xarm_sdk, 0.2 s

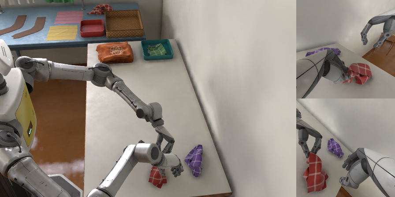R 728 -243 134, 0 0 -100, 98 21 0, 29, tips 15 28 134, 25 74 136, 6 74 135, -11 74 131. L 725 -90 53, -34 -59 -73, -87 49 0, 0, tips 17 -42 135, 24 -52 135, 6 -51 135, -11 -51 131. Base. Camera 514 -995 1288, 11 73 -68, 99 -13 2
right.set_servo_cartesian([727.5, -243.1, 134.2, 179.9, -0.1, 102.0])
right.set_gripper_position(241)
right.move_thumb(14.9, 28.2, 134.2)
right.move_index(24.6, 73.6, 135.5)
right.move_middle(6.5, 73.9, 135.0)
right.move_ring(-11.3, 74.3, 131.2)
left.set_servo_cartesian([724.9, -90.3, 53.0, 179.6, -43.0, -119.2])
left.set_gripper_position(0)
left.move_thumb(17.0, -41.7, 135.3)
left.move_index(24.3, -52.1, 134.9)
left.move_middle(6.0, -50.6, 135.2)
left.move_ring(-11.4, -51.3, 131.3)
base.move(0.0, 0.0, 0.0)

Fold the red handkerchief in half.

right.set_servo_cartesian([722.3, -240.6, 138.6, 179.9, -0.1, 101.8])
right.set_gripper_position(243)
right.move_thumb(15.0, 28.3, 134.1)
right.move_index(24.6, 73.9, 135.2)
right.move_middle(6.5, 74.0, 135.0)
left.set_servo_cartesian([722.8, -86.8, 74.4, 179.8, -37.5, -117.6])
left.move_thumb(20.0, -68.7, 124.3)
left.move_index(21.1, -38.8, 128.6)
left.move_middle(5.6, -43.8, 131.4)
left.move_ring(-11.4, -51.5, 131.3)
base.move(-0.1, 0.0, 0.0)
